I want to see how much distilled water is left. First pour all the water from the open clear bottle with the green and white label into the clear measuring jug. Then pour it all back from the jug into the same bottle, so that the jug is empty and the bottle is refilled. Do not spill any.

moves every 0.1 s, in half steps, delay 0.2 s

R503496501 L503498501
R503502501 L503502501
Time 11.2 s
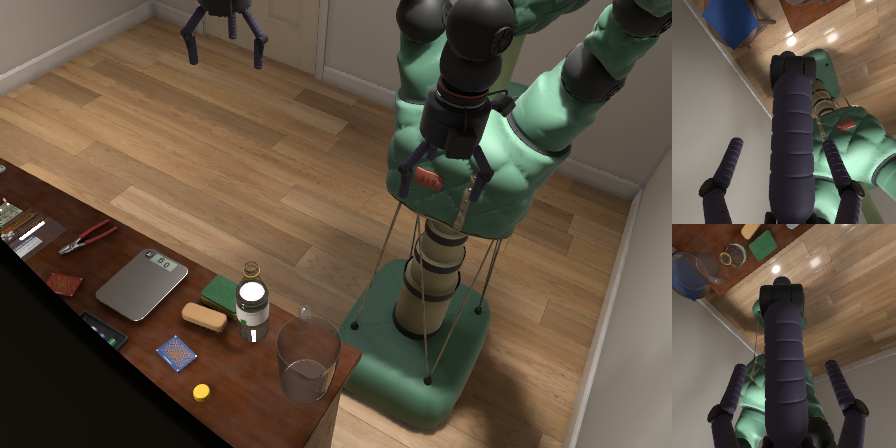C546 R466624460500600500413500549102e515558533 L546637406500600500413500549102e619560452

R503516501e498520494 L503516501e497520497
R504536500e498536494 L503536501e497536497
R504552500e496548495 L505552502e496550495
R504556500e497556497 L504558500e497556497
R503552501e499558496 L503552501e497558497
R503536501e499554496 L503538501e497554499
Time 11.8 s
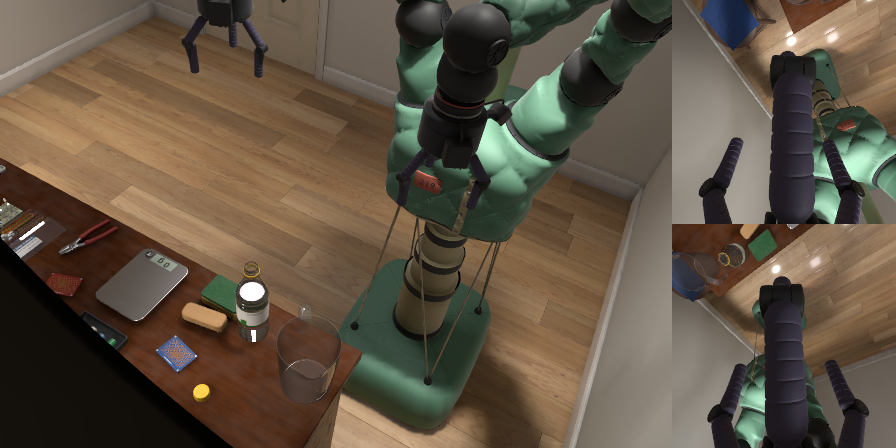C546 R466630460501600500413501549102e515564533 L546643406500600500413500550102e619566452

R503518503
hold
hold
hold
hold
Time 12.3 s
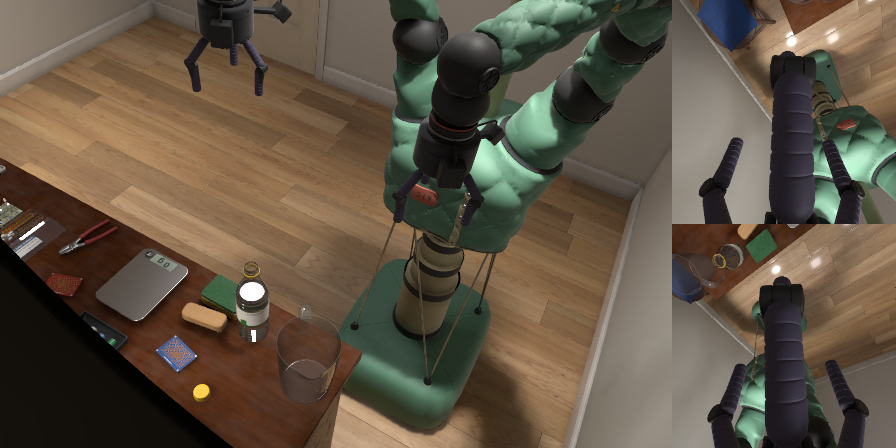C546 R466636460501600500413501549102e515570533 L546649406500600500413500549102e619572453

R499510498494496500500 L492512507493504503500
R494524496487490499500 L479530517481510505500
R487550494474480495500 L456560532465520509500
R482572492464472490500 L439586543449528511500
R479588489456468487500 L424604553438534511500
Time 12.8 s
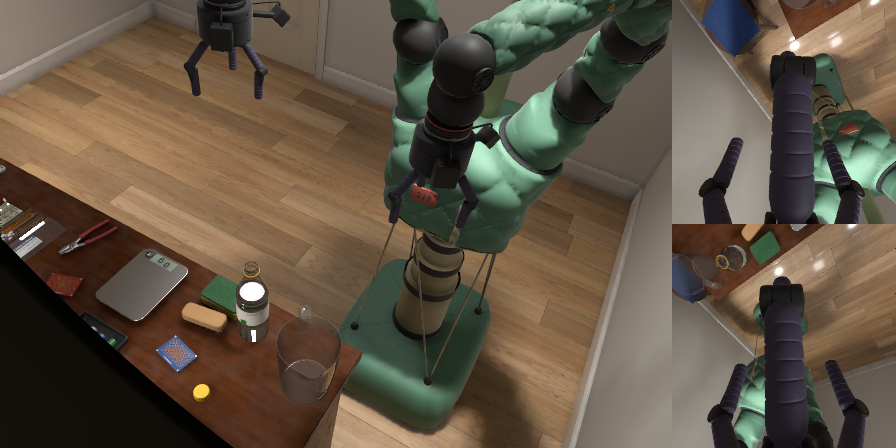C546 R465640459502600494411504545102e515570534 L543653407498600492415502553102e619571454

R476594488453468484500 L416612556431536511500
R475596486454472481500 L413614559429536510500
R476596488457476478500 L415614558430536508500
R476596488458482473500 L414616561429536504500
R476596488457488472500 L412618560425534501500
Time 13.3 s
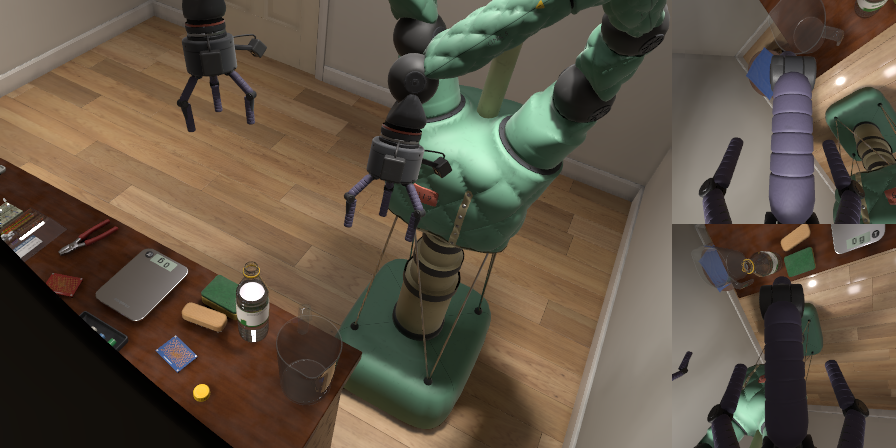C546 R460659457517593467406525522102e508575536 L527676417487586451428526565102e607575462

R474598488457494467500 L408620561421532500500
R474600488459500466500 L405620560420530499500
R476594488461508466500 L410614556421526496500
R479588489464514469500 L419606550427520494500
R481580490467518470500 L428600542431516494500
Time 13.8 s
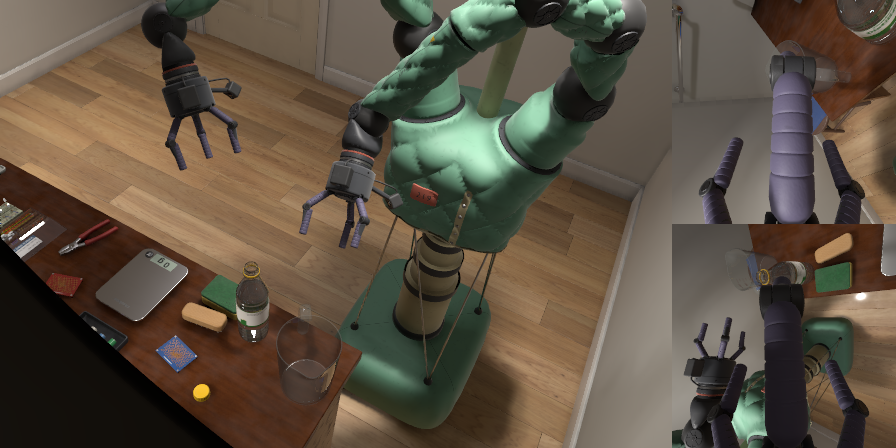C546 R455677454536576447412547508102e496585533 L511697427476557421441556558102e585592470

R481574490470522473500 L433596538435512493500e407700555
R481574490470526473500 L436596533437510492500e434712551
R479574489470530473500 L440596527441508492500e455718545
R479580489468536472500 L445596519453506495500e469710536
R477584490463540471500 L452592510464504495500e485692527
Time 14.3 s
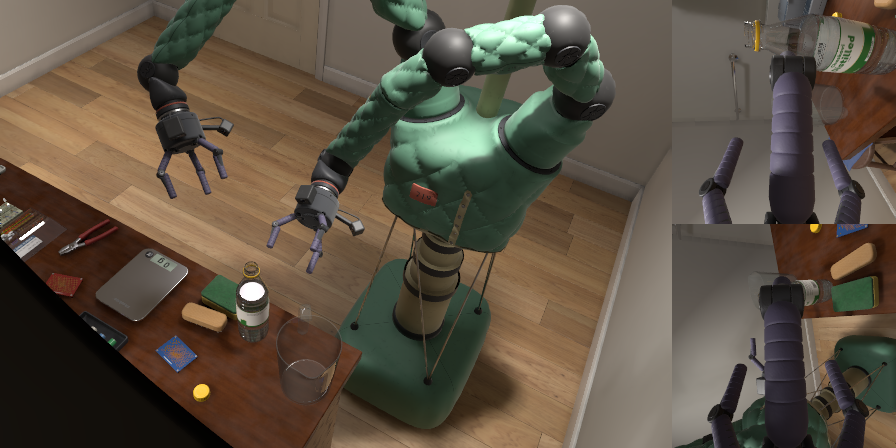C546 R450693452541554427425566506102e484601532 L496718435470519406450580532102e561628481

R474588488459548471500 L464572501478502498500
R472592489457552472500 L479548495487502499500
R471598492458552475500
R474598493462548480500 L499508496
R479590495472534487500
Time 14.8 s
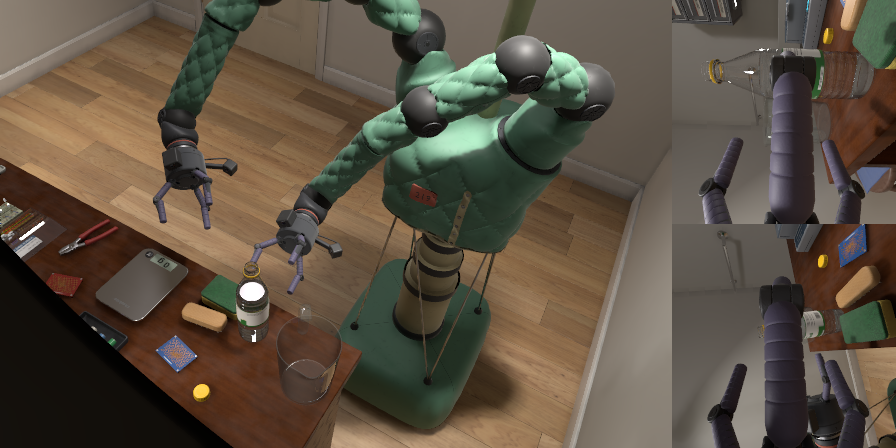C546 R445711450525525406442581507102e475622533 L487733436469500405453587516102e558661486

R486576497482522492500
R493550498
R499528498
R502508499
hold
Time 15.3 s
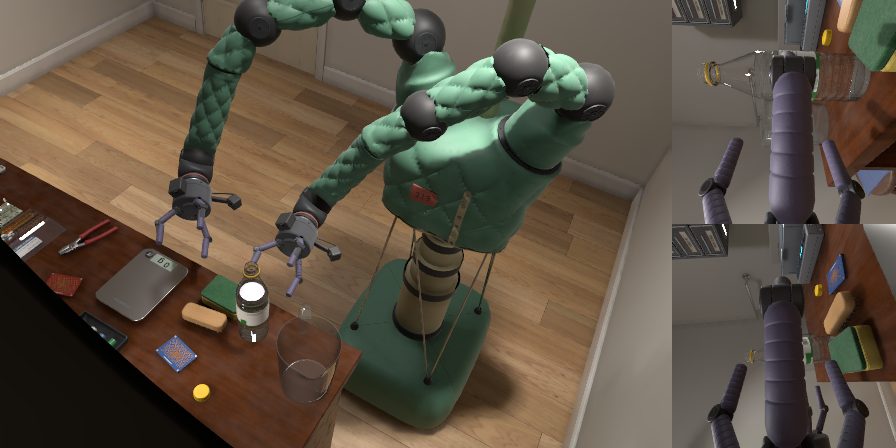C546 R440728449507508401450586504102e472645532 L487734436468500405453587516102e558663486

hold
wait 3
R504492500 L504494500
hold
hold
R504494500 L503494501
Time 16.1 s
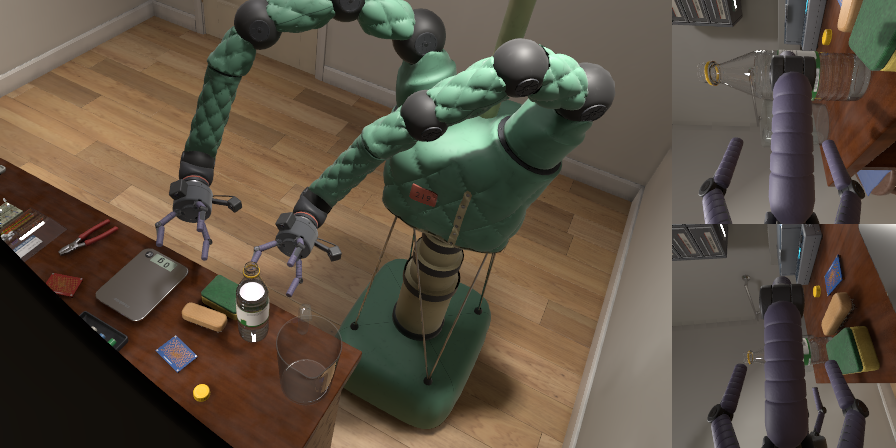C546 R441728449507509401450586504102e472645532 L487734436468500405453587516102e558663486

hold
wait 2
L498498490
L493500477
L483506455
L476508438
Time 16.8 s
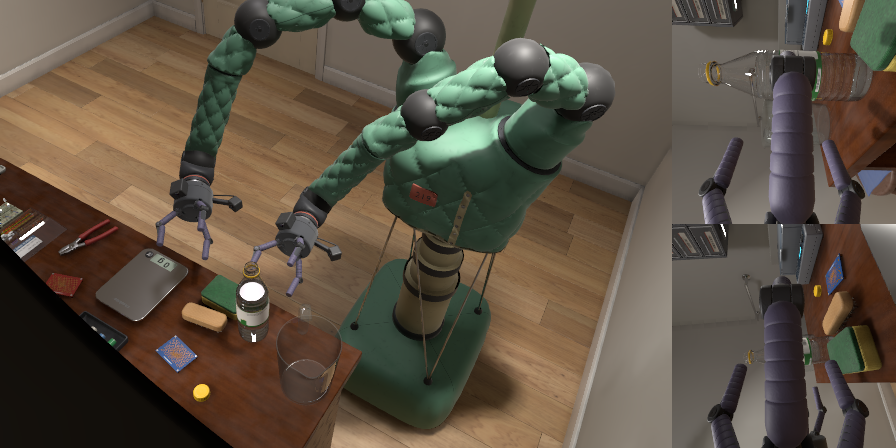C546 R441728449507509401450586504102e472645532 L487734435468500405453587516102e558663486

L473508429
L475506430
L478502438
L484498446
L488496457
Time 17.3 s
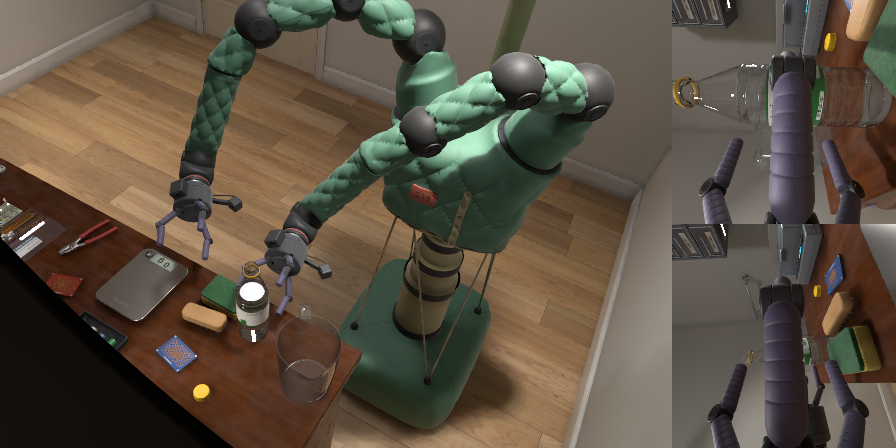C546 R441728448507509401450586504102e472645532 L481736422468500405453587516102e557669479

L492496467
hold
hold
hold
L502494499500500500460
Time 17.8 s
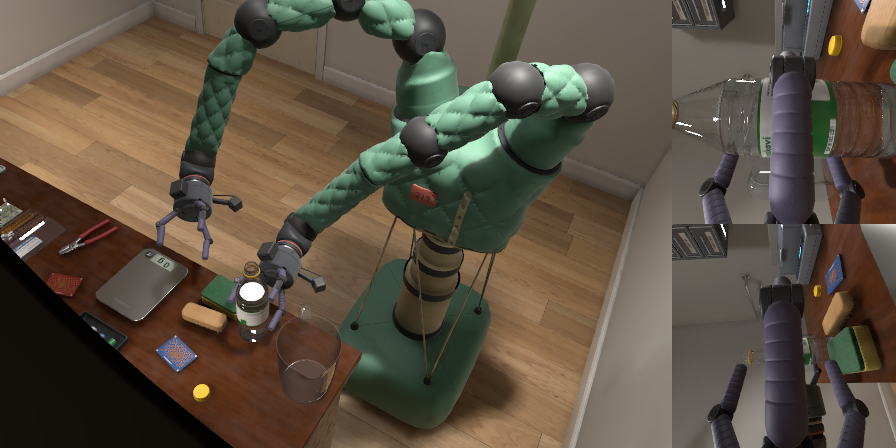C546 R441728449507509401450586504102e472645532 L479736416468500405453587516102e558671476

L502496499500500500460
L502496499500500500460
hold
L502496499501500502460
L502496499501500502460
L504496500500500500490
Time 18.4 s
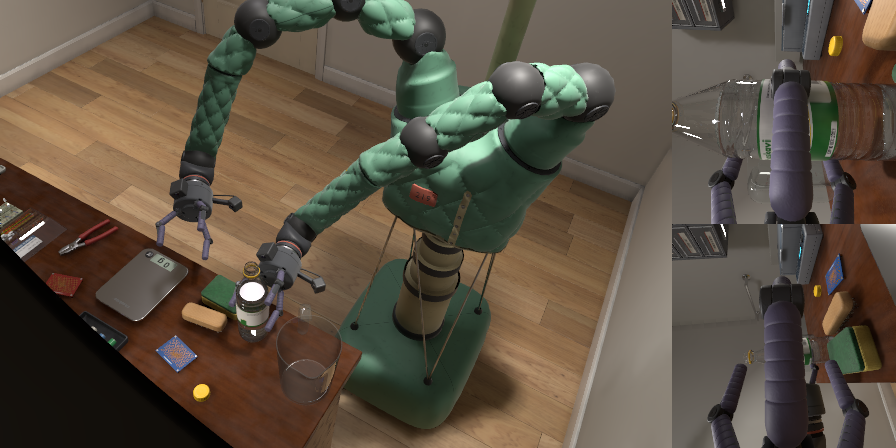C546 R441728449507509401450586504102e472645532 L479736415468500405453587516084e558671475

L504496500500500500490
L504496500500500500490
hold
hold
hold
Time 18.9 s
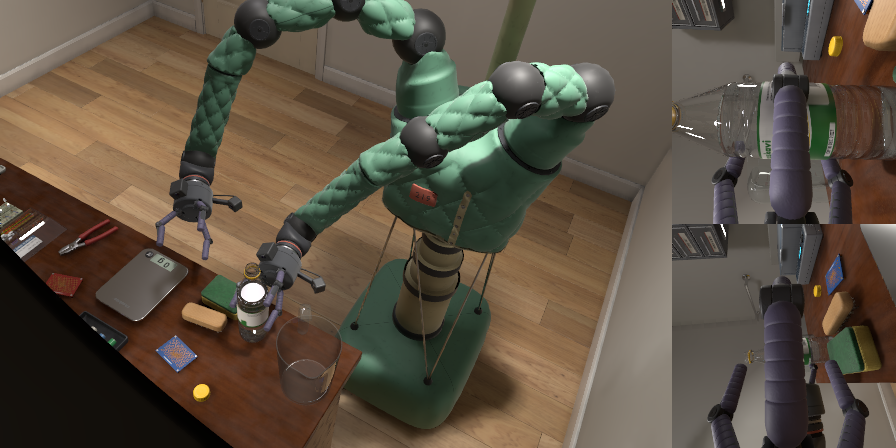C546 R441728449507509401450586504102e472645532 L479736415468500405453587516083e558671475

L503496501
hold
hold
L503484501
L503466501
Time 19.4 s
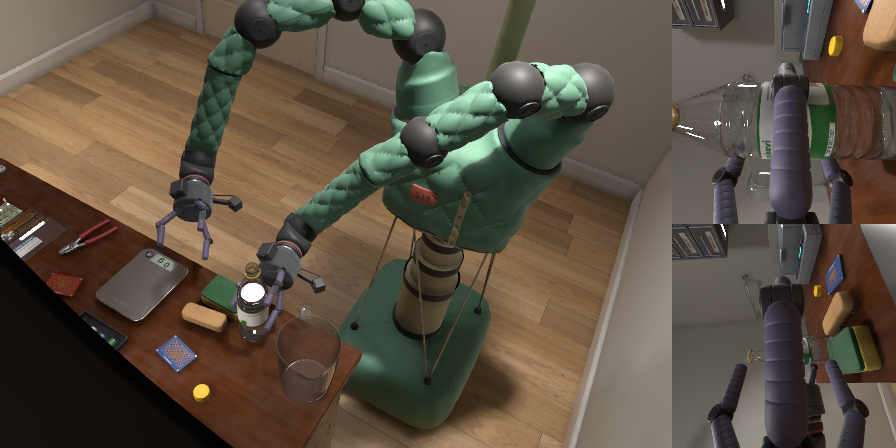C546 R441728449507509401450586504102e472645532 L479736415468500405453587516083e558671475

L503436501
L502408499
L506388498497498499500
L509380496498494494500
L524374491495490487500
